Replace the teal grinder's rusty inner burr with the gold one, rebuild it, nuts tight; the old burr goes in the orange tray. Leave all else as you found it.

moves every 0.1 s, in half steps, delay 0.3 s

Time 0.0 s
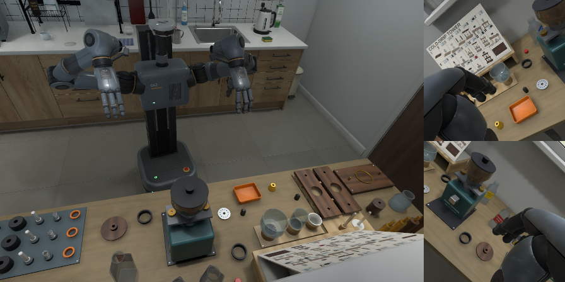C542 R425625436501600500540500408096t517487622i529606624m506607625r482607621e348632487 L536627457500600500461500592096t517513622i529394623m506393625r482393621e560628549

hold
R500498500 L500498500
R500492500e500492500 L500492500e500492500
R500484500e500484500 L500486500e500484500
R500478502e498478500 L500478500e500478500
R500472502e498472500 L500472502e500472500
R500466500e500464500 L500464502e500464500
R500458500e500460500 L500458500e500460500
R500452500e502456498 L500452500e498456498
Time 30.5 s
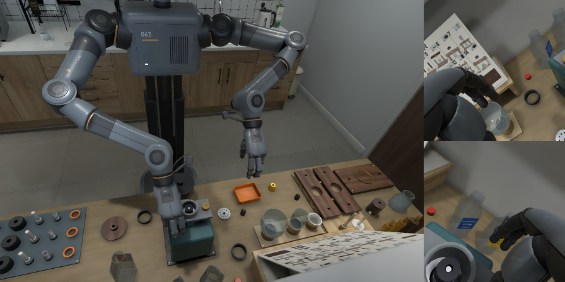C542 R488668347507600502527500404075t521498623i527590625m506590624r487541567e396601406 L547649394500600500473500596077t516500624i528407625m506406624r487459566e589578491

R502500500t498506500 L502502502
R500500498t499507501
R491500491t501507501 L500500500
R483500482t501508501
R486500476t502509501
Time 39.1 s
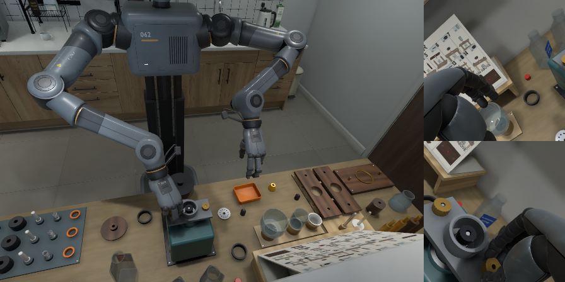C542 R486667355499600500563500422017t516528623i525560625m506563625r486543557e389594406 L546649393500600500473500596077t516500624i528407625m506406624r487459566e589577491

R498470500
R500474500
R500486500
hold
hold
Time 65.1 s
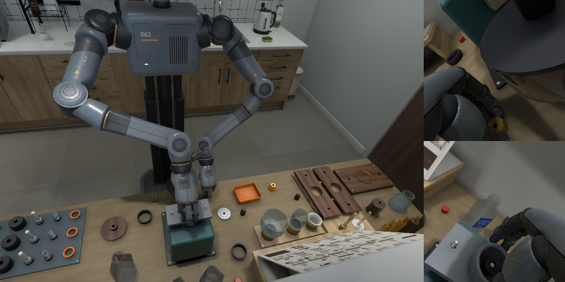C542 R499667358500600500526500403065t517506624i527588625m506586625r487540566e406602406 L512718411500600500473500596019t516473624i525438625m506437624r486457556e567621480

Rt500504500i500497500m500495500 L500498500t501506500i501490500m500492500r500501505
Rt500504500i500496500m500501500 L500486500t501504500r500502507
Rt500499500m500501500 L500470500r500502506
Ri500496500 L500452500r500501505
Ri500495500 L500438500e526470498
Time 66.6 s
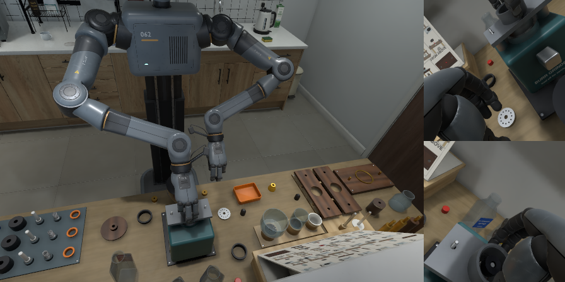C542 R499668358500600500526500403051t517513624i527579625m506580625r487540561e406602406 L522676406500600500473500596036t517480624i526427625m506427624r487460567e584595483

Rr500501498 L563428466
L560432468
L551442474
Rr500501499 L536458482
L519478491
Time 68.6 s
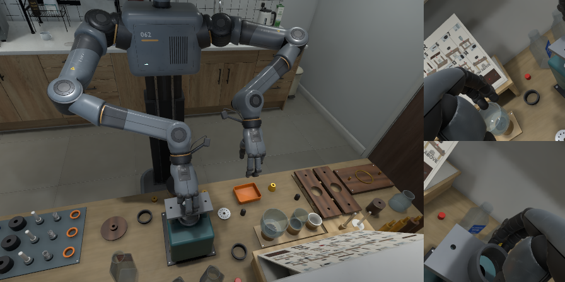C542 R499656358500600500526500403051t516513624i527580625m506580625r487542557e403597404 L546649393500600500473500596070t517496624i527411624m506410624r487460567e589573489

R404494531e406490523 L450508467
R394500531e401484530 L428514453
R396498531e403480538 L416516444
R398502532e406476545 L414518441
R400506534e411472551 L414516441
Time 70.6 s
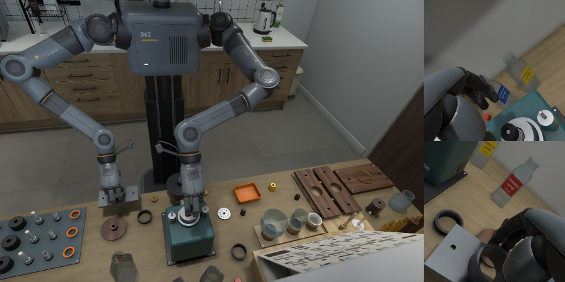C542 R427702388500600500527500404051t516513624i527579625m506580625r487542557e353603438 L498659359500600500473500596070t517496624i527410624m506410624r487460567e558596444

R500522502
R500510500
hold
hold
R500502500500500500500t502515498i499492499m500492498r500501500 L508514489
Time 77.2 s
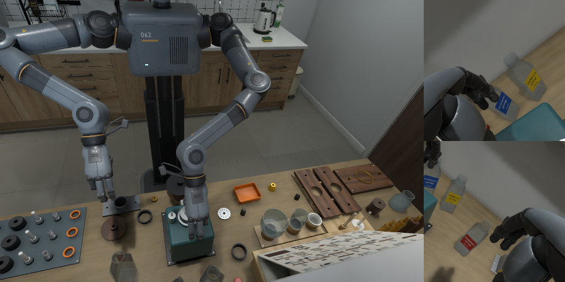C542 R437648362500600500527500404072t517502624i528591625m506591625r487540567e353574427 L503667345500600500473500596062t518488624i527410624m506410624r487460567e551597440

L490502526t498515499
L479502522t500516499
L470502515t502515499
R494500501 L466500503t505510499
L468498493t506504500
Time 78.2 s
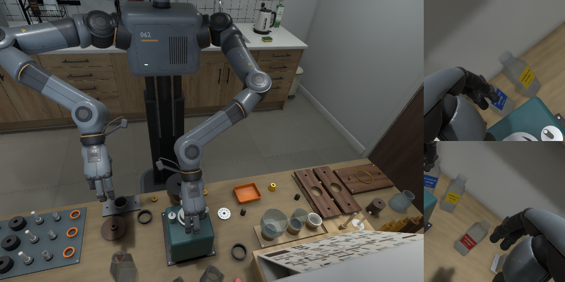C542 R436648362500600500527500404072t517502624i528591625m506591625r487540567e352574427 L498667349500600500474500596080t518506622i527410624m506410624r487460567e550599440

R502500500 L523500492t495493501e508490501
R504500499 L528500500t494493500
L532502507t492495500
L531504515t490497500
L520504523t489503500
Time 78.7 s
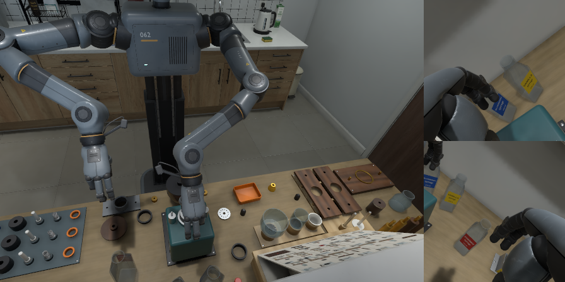C542 R436648362501600500526500404072t517502624i528591625m506591625r487540567e353574427 L500667345499600500473500596071t525498624i527410624m506410624r487460567e549597439

L504504526t491507499
R498498502 L490502524t494509499
R494500501 L480500515t498508499
L475500506t501507500
R496500501 L470500501t505506500
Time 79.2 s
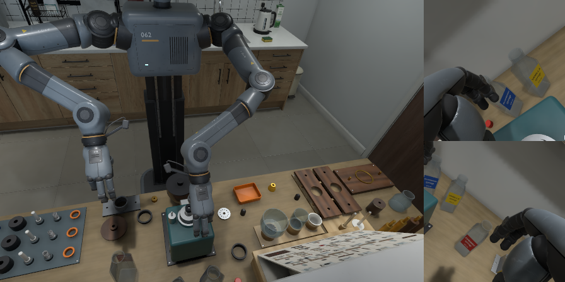C542 R438648362500600500527500404072t517502624i528591625m506591625r487540567e353574426 L505667349500600500473500596064t512491624i527410624m506410624r487460567e554598443

L469498497t508504500
L472498488t512499501
L478496477t513496502
L491496467t511493502
L511500468t506491501
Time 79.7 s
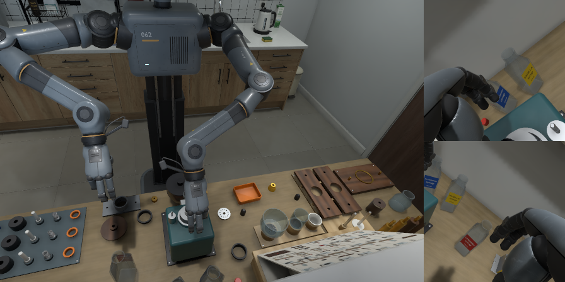C542 R437648362500600500527500404072t517502624i528591625m506591625r487540567e353574427 L500668351500600501474499596077t508504622i527410624m506410624r487460567e551599441

R506502497 L523502480t502493500
R506498501 L527500494t498498500
R505496503 L529498504t496500500e517492505
L524498512t495502500
L517500520t494504499
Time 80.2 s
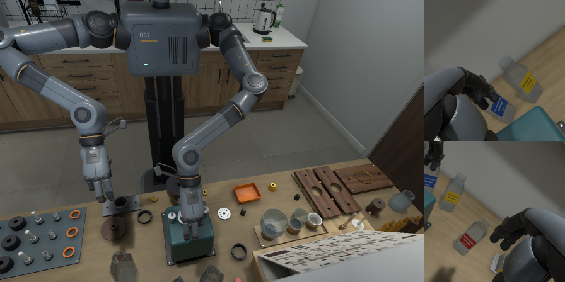C542 R437648361500600500526500404072t517502624i528591625m506591625r487540567e353574427 L500668344500600501473499596068t521495624i527410624m506410624r487460567e549598439

L510502525t494507499
L500502528t495509499
R499498504 L489502530t497511499
L477502524t500511499
R496500501 L470500513t502508499
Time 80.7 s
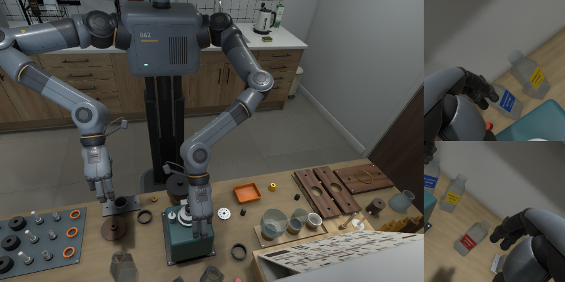C542 R437648361500600500527500404072t517502624i528591625m506591625r487540567e353574427 L506667347500600500473500596063t516490624i527410624m506410624r487460567e554597442

L474500504t504504500
R498502498 L486500500t505500501
L496500499t504498501
Lt504496501
R502498500 L502500500t503494501
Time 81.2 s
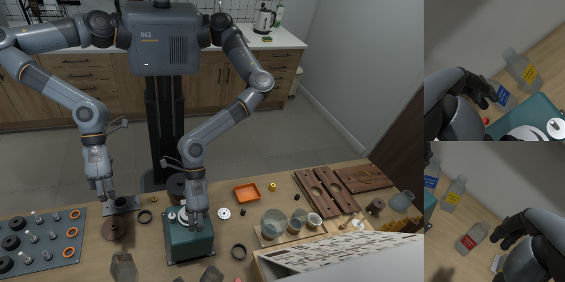C542 R437648362500600500527500404072t517502624i528591625m506591625r487540567e353574427 L501667352500600500473500596076t514503622i527410624m506410624r487460567e553598442

L497500496t502493501
L488500490t501492501
L483500480t501491501
L490498473t501490501
L500498474t500489501
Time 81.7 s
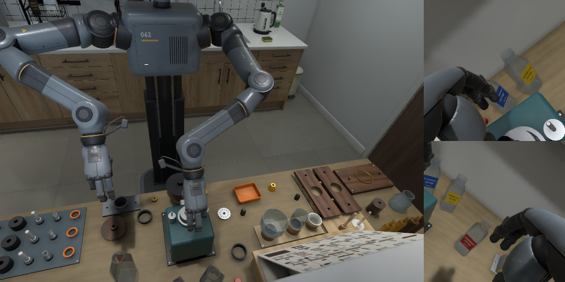C542 R437648362500600500527500404072t517502624i528591625m506591625r487540567e353574427 L500667351500600500473500596076t518503623i527410624m506410624r487460567e552599442

L514500475t499490500
L522502482t498493500e499492496
L525500492t497497500e508490501
L524498500t498503500
R500500502 L522500511t499506500
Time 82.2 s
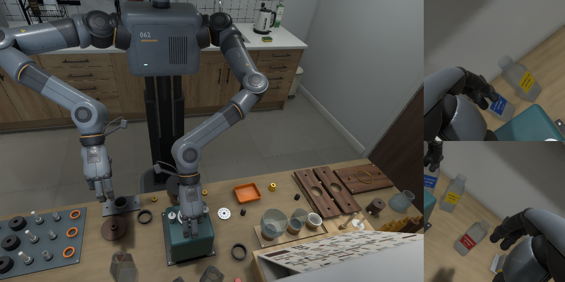C542 R436648361500600500527500404072t517502624i528591625m506591625r487540567e353574427 L499667345500600501473499596065t519492624i527410624m506410624r487460567e548598439

L517500518
L510502523t499507499
L498502527t499509499
L488502528t499510499
L477502524t501512499
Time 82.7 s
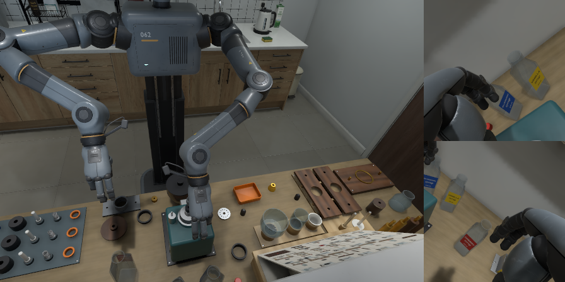C542 R437648361500600500527500404072t517502624i528591625m506591625r487540567e353574427 L505667347500600500473500596063t517490624i527410624m506410624r487460567e553597442

L470500515t503511499
R496500501 L464498502
L468498489t505502500
L479500481t504498501
L490500475t503496501
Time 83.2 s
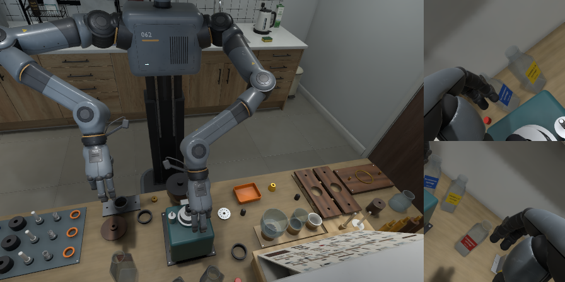C542 R437648362500600500527500404072t517502624i528591625m506591625r487540567e353574427 L502667352500600500474500596076t514502622i527410624m506410624r487460567e553598442

L502500475t501495501
L513498480t500494501
L518498485t499493501
L525500490t497494500e508490501
R504500499 L532502499t495495500
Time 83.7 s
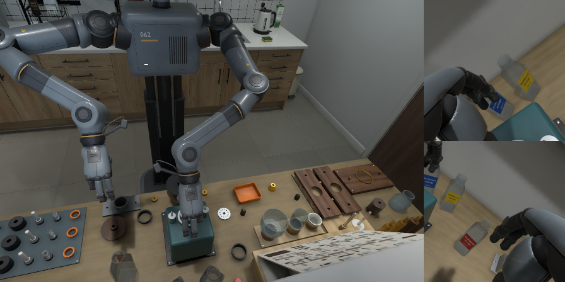C542 R437648362500600500527500404072t517502624i528591625m506591625r487540567e353574427 L498667346500600501473499596075t520502623i527410624m506410624r487460567e548599439

L534502509t493496500
L525504520t492499500
L517504528t493503499
L501502530t495506499
R496498503 L486500527t498506499
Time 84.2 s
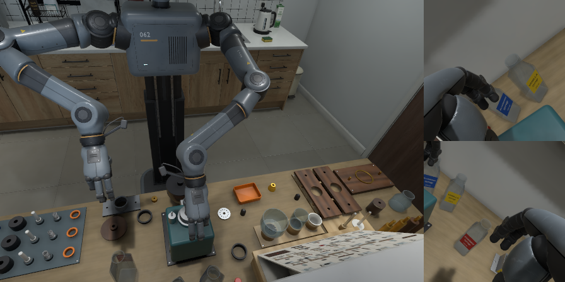C542 R437648361500600500527500404072t517502624i528591625m506591625r487540567e353574427 L504667345500600500473500596064t519491624i527410624m506410624r487460567e552597441

L478498518t500505500
L473500508t502503500
L471500509500504500500t504501501
R498500500 L474500516500510500500t505498501
R498500500 L483500521500518500500t505497501
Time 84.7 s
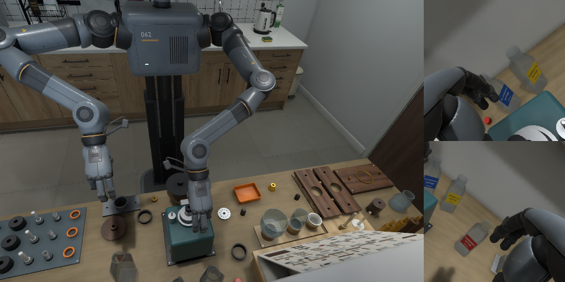C542 R437648362500600500527500404072t517502624i528591625m506591625r487540567e353574427 L503667352500600500473500596072t511499623i527410624m506410624r487460567e554598443

L493498521500528500500t502498500e526486512
R504500499 L501498520500534500500t501498500e530480513
L503498518500536500500
L501498516500532500500
L498498512500524502500
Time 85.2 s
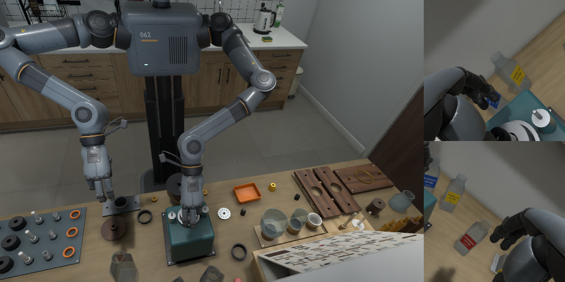C542 R436648362500600500527500404072t517502624i528591625m506591625r487540567e353574427 L498667356500600500490500600071t517497624i527410624m506410624r487460567e558596445

L497498509500516502500
hold
hold
hold
Lt500495500i499506500m500505500
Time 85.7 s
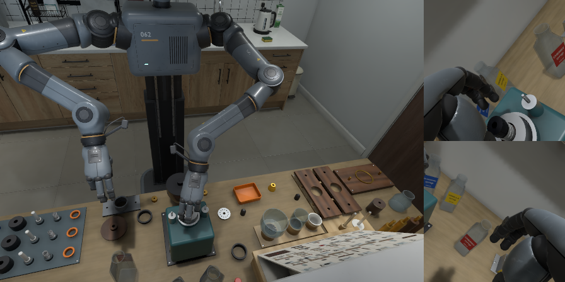C542 R437648362500600500527500404072t517502624i528591625m506591625r487540567e353574427 L498667359500600500513500599070t517497624i527410624m506410624r487460567e562594447

L500500500
Lt500495500i499506500m500505500
Lt500495500i499506500m500505500
Lt500495500i499506500m500505500
Lt500496500i500505500m500505500
Lt500496500i500505500m500505500
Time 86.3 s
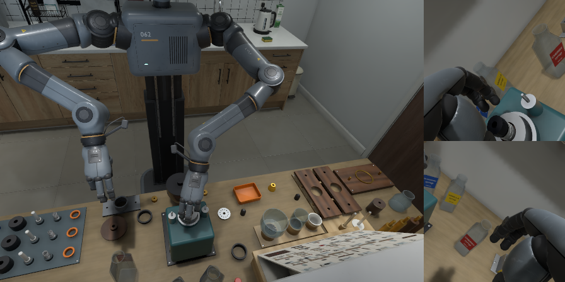C542 R437648362500600500527500404072t517502624i528591625m506591625r487540567e353574427 L498667359499600500513500599057t517491624i527418624m506416624r487460567e562594447

Lt500496500i500504500m500505500
Lt500496500i500505500m500505500
Lt499496500i500504500m500505500
Lt499496500i500504500m500505500
Lt500496500i500504500m500505500
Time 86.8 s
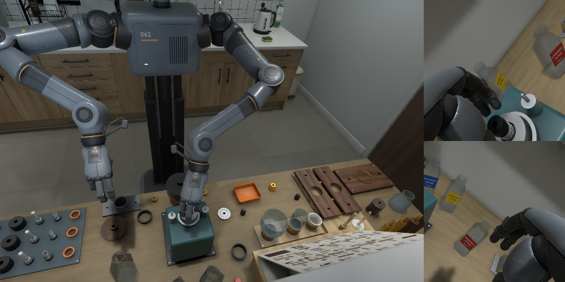C542 R437648362500600500527500404072t517502624i528591625m506591625r487540567e353574427 L498667359499600500513500599043t517485624i526426624m506424624r487460567e562594447

Lt500496500i500504500m500505500
Lt500496500i500504500m500505500
Lt500495500i500504500m500505500
Lt500495500i500504500m500505500
Lt500495500i500504500m500505500
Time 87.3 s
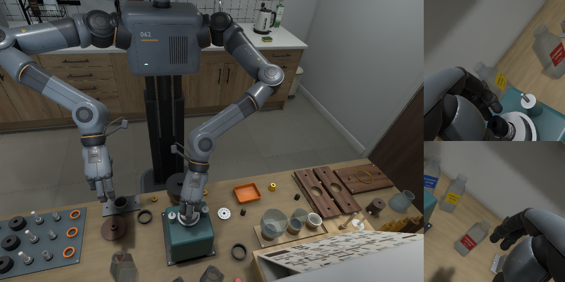C542 R437648362500600500527500404072t517502624i528591625m506591625r487540567e353574427 L498667359499600500513500599030t517479624i525432624m506432624r487460567e562594447

Lt500495500i500504500m500505500
Lt500495500i500504500m500499500
Lt500500499i500504500m500499500
Lt500497499i500501500m500503499
Lt501493498i500502499m500506498r500500498
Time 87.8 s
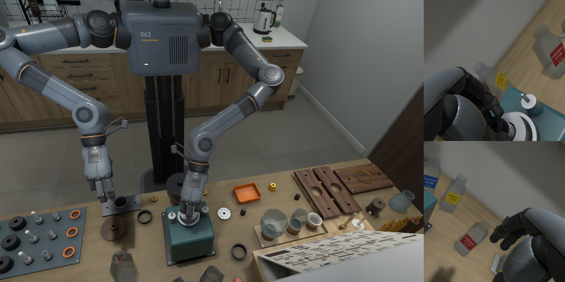C542 R437648362500600500527500404072t517502624i528591625m506591625r487540567e353574427 L498667359499600500513500599019t517473624i525437625m506437625r487460567e562594447

Lt501490498i500503499m500507498r500500497
Li500504499
Lr500500497
Lr500500497
Lr500500497
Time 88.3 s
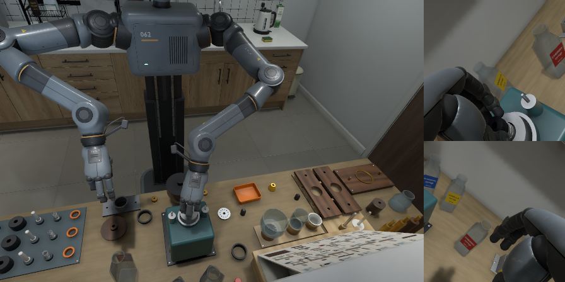C542 R437648362500600500527500404072t517502624i528591625m506591625r487540567e353574427 L498667359499600500513500599017t517472623i525438625m506437625r487460564e562594447

Lr500500497
hold
Lr500499497
L500498500
L500498500500476500500
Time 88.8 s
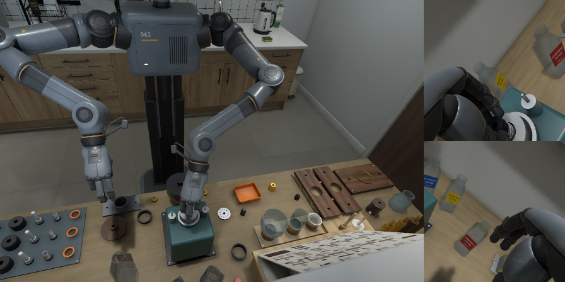C542 R437648362500600500527500404072t517502624i528591625m506591625r487540567e353574427 L498667359499600500513500599017t517472623i525438625m506437625r487460560e562594447

L500498500500432500500r500499499e470528487
L500500500500402500500
R498498500 L500500498500392498500t500490497i500505498m500507497r500499499e424538469
L500498500500414498500t500488497r500499499
L500494502500458498500i500505498m500508497
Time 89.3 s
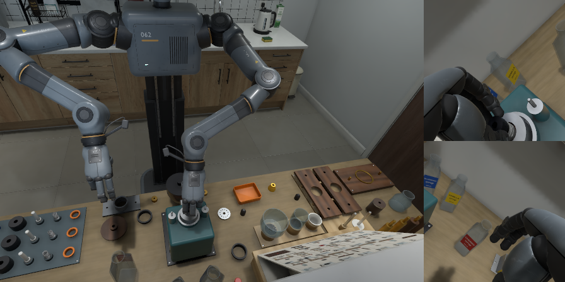C542 R437648362500600500527500404072t517502624i528591625m506591625r487540567e353575427 L498667359499600500471500596017t517472623i525438625m506437625r487458557e556599445

L500490502
L500482502
L500476502t501492498i500503499m500506497
L500472500
L498476500
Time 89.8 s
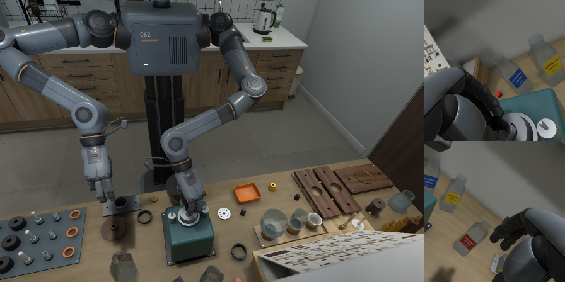C542 R437648362500600500527500404072t517502624i528591625m506591625r487540567e353574427 L498664359500600500436500577017t517471623i525439624m506437625r486457556e548602441

L500488500m500506498
hold
hold
hold
Rt500505500i500496500m500495500 L516500524
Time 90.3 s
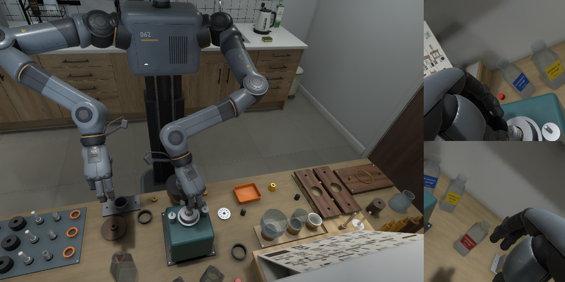C542 R437648362500600500527500404072t517502624i528591625m506591625r487540567e353574427 L498660359500600500437500577017t517472623i525439624m506437625r486457556e549601441

R504502501t500511500i499490500m500489500 L532500548e549498529
R524504500t500512500i499489500m500488500 L547500569e565496542
R550510498t500511500i499489500m500488500 L556500582t500490498e574498555
R574516496t500509500i500495500m500495500 L560502588t500491498e573496563
R588520496t500502500i499495500m500495500 L558508586502502500500t500490498i500504499e570492570
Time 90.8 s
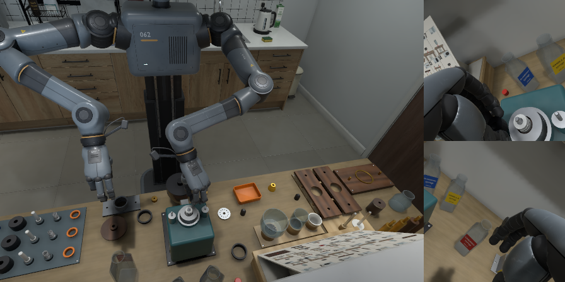C542 R439648362501600500527500404054t517511624i527582625m506582625r487540567e354575426 L504660368500600500437500577017t517472623i525439624m506437625r486457556e558601447

R594520493t500502500i500496500m500497500 L552518585502508500500t501488497m500507497e564490575
R594522493t500500499i500498500m500499500 L548532586502514500500i500505499m500508497e559488578
R592520496t500508499i500496499m500496499r500500499 L539546583500520500500e551488579
R595520497t499500500i500499500m500499500r500499500 L533556580500526500500e540490577
R594520495t500506499i500496499m500496499r500500499 L526568575502530500500e531492570
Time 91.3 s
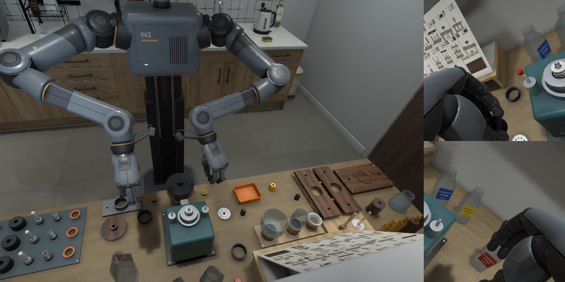C542 R462654360500600500527500404039t517518624i526574625m506574625r487540567e370588413 L519664392500600500441500581017t517471623i525439624m506437625r486457556e576599466

R594520493t500499500i500501500m500501500r500500501 L523576567502532500500t501489497i500504498m500507497e522496561
R592520494 L517584556500530500500t500490498i500503499m500506498e514504548
R586520494 L513592546500524500500t500491498e503516534
R568516497 L509596533500516500500t501490497e493530519
R550510498 L505600519500510502500t501488497i500504499m500508497e483544509
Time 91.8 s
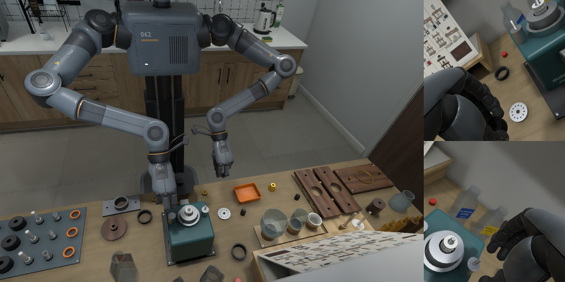C542 R488659359500600500527500404034t517522623i526572624m506572624r487540567e393596405 L525683411500600500465500594017t517471623i525439624m506437625r486457556e583598484

R524506498498500500500 L501598508i500505499e476552500
R506502499 L499592504i500505498e471552494
L498574500
L500552500
L500532500
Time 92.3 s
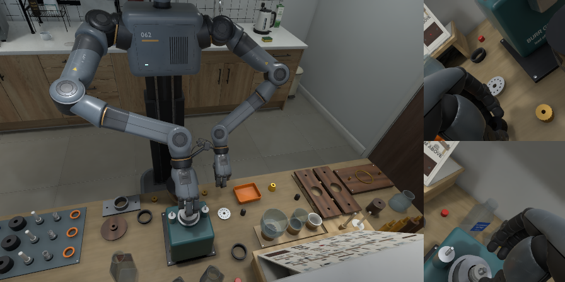C542 R499662358499600500527500404035t517521623i526573624m506573624r487540567e405599404 L527710416499600500473499596017t517471623i525439624m506437625r486457556e578609486

L500522500t501490497i500503499m500507497
L502512500t501492498i500502500m500506498
hold
Lt500490498i500503499m500506498
Lt500489497i500504498m500507497
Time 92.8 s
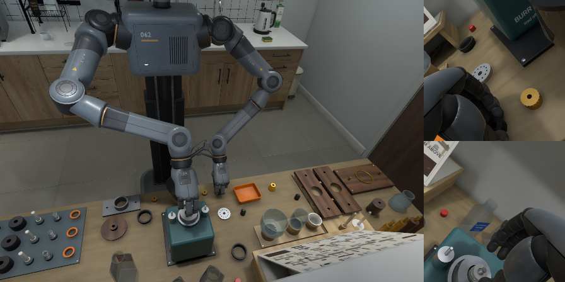C542 R499662358500600500527500404035t517521623i526573624m506573624r487540567e405599404 L526718416499600500473500596017t517472623i525439624m506438625r486457556e574615485

R500504498 Lt501488497i500505499
R502518500 Li500504499
R502534500502498500500
R502540500
R502536500
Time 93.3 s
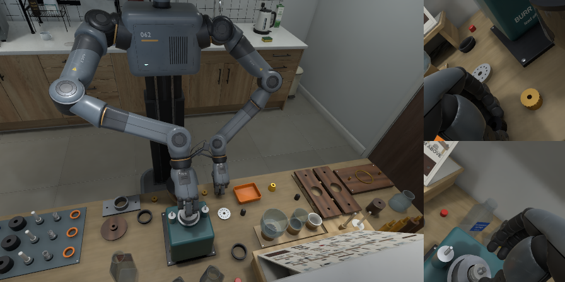C542 R499664358500600500527500404035t517521623i526573624m506573624r487540567e405599404 L526718416499600500473500596017t517471623i525439624m506438624r486457556e574615485

R500520500
R500506500
hold
hold
Rt500502500i500498500m500498500 L500502502t500491498i500503499m500506498
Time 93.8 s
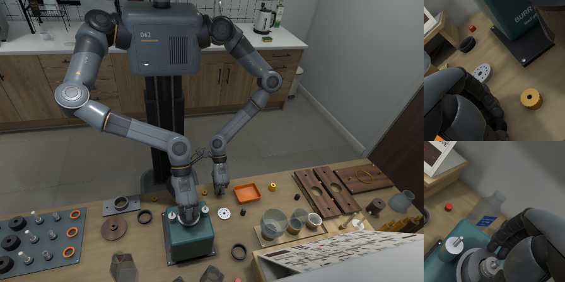C542 R499671358500600500527500404035t517521623i526573624m506573624r487540567e406603406 L526718416499600500473500596017t517472623i525439624m506438624r486457556e574615485

Rt500504500i500496500m500496500 Lt500497500i500501500m500502500
Ri500496500m500496500 Lt500501500i500499500m500499500
Ri500496500m500496500 Lt500501500i500499500m500499500
Rt500503500i500496500m500496500 Lt500502500i500498500m500498500
Ri500496500m500496500 Lt500503500i500497500m500498500
Rt500503500i500496500m500496500 Lt500506500i501492500m500493500r500501502
Rt500503500i500496500m500496500 L498498500t500510500i501491500m500490499r500501505
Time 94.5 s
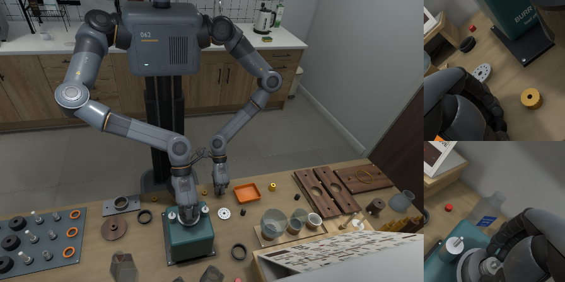C542 R499671358500600500527500404026t517525623i525567624m506567624r487540567e406603406 L527718416499600500473500596020t517473623i525438624m506436625r486457556e574615485

Ri500496500m500496500 L498486502t500510500r500503506
Rt500503500i500496500m500495500 L500472500t500505500m500497500r500502506
Rt500498500i500495500m500501500 L500456500t500499500r500501505e518472497
Rt500502500i500499500m500499500r500500499 L500442500r500500504
Rt500506499i500498499m500497499r500500498 L500424500i500499500m500501500
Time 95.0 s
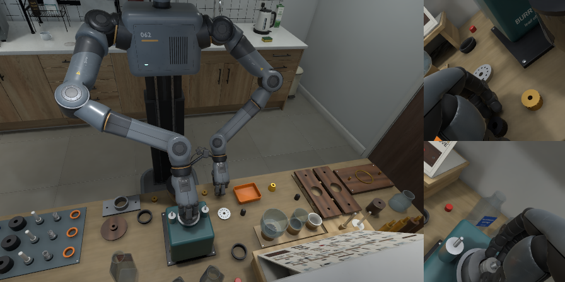C542 R499671358500600500527500404018t517528623i525562625m506562625r487540567e406603406 L526715416499600500473500596039t517483623i526428624m506426624r487460562e576613486

Rt500507498i500498498m500496498r500500497 L500410500
Rt500505499r500500497 L505404495t500499500e527442504
Rt501505499i500497499r500500497 L510404486e526436500
Rr500500497 L519410477e522438501
Rm500497499r500500497 L527414467e518440501
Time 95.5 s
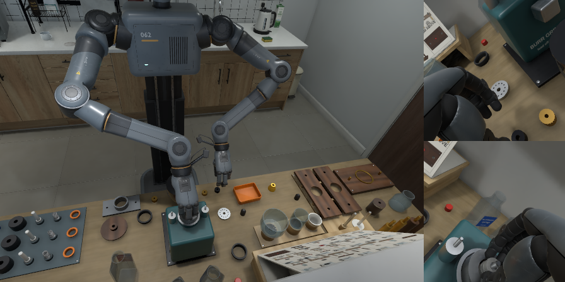C542 R499671358500600500527500404016t517529623i525562624m506562624r487540564e406603406 L527694416499600500473500596037t517480623i526427624m506427624r487460566e583601487

Rt500505499r500500497 L534418460e514442502
L538420456e512440500
Rr500501498 L539422455
L539422453
L537426454
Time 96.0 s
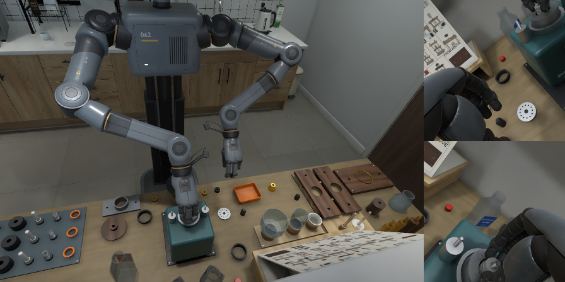C542 R499671358500600500527500404016t517529623i525561624m506562624r487540560e406603406 L535671407499600500473500596036t517480623i526427624m506427624r487460566e587584488

Rr500501498 L536428456
L531440465
L523458476
L512478486
hold
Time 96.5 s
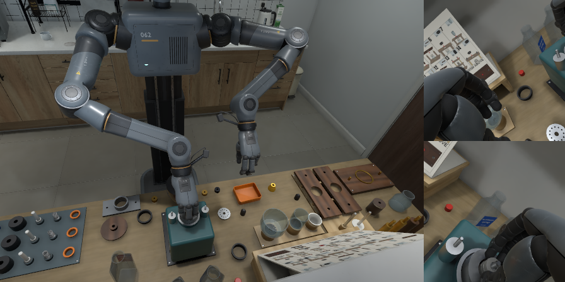C542 R499671358500600500527500404016t517529623i525561624m506562624r487542557e406603406 L545652395499600500473500596036t517480623i526427624m506427624r487460566e589572488

hold
hold
R500492500
R500482500
R498470500e495482493
R498464500e493478491
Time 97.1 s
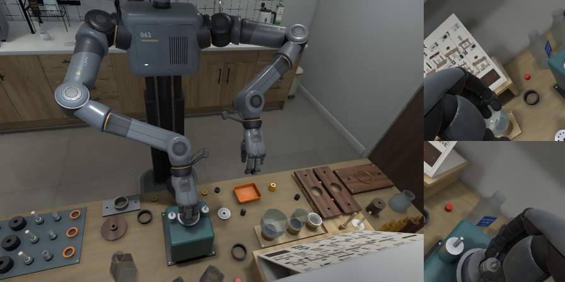C542 R499670358500600500527500404016t517529623i525561624m506562624r487542557e406603406 L546649393499600500473500596036t517480623i526427624m506427624r487460566e589571488

R500460500
R500460500
R500464500 L500498500
R496470499
R478474503
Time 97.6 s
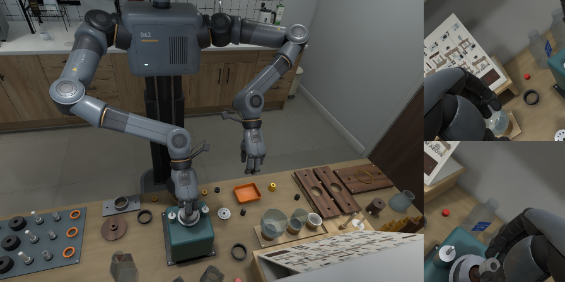C542 R499661358500600500527500404016t517529623i525561624m506562624r487542557e405598404 L546649393499600500473500596036t517480623i526427624m506427624r487460566e589571488

R453480508
R425490510e427484510
R403496513t501506499r500501500e410482518
R393502515e403482527
R395500515t501507498m500496499e406482535
